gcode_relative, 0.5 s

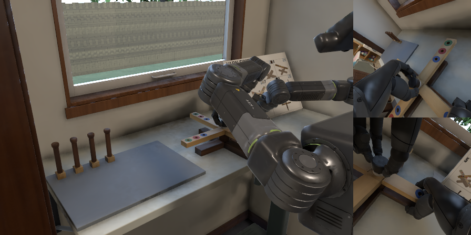R 539 -118 899, -2 18 -98, 99 10 0, 30, tips 15 23 124, 20 68 125, 4 68 125, -13 68 122, -27 65 109. L 529 -12 977, -1 0 -100, -30 -95 1, 28, tips 14 -24 124, 24 -66 126, 7 -68 125, -10 -40 66, -21 -39 60. Base. Camera -246 672 1406, 79 -48 -37, -52 -85 -1

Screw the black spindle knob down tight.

T1 G91 G1 X0.1 Y0.3 Z0.0 A0.0 B0.0 C0.0 S15.2
T1 M100 (ring) 0.8 -0.9 -0.4
T2 G91 G1 X-0.4 Y0.3 Z0.5 A-0.1 B-0.5 C2.5 S23.6
T2 M100 (thumb) 0.7 1.5 0.2
T2 M100 (index) -0.7 3.0 -0.6
T2 M100 (middle) 0.0 1.4 -0.7
